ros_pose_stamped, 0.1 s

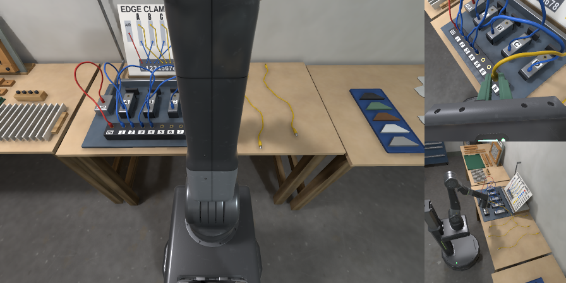R 414 83 1027, 32 56 -77, 83 -55 -5, 12. Base. Head 0 55. Camera -98 0 1514, 57 0 -82, 0 -100 0
pose: {position: {x: 0.4142, y: 0.0828, z: 1.0271}, orientation: {x: -0.832, y: -0.438, z: -0.289, w: 0.182}}
gripper: {position: 0.0119}
base: {forward: 0.0000, left: 0.0000, turn_left: 0.000}
head: {pan: -0.001, tilt: 0.960}

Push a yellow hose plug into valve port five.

pose: {position: {x: 0.4147, y: 0.1328, z: 0.9989}, orientation: {x: -0.805, y: -0.457, z: -0.325, w: 0.193}}
gripper: {position: 0.0004}
base: {forward: 0.0000, left: 0.0001, turn_left: 0.000}
